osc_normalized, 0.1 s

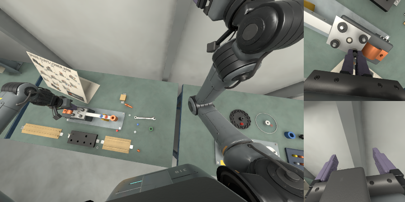R 538 -240 668, 99 0 -14, 0 -100 0, 94. L 489 475 151, 0 0 -100, 5 100 1, 12. Base. Camera 211 -11 822, 30 -7 -95, -21 -98 0

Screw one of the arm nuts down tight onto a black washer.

[0.000, 0.000, 0.000, 0.000, 0.000, 0.000, -1.00, 0.000, 0.000, 0.000, -0.003, -0.008, -0.334, 1.00, 0.000, 0.000, 0.000]
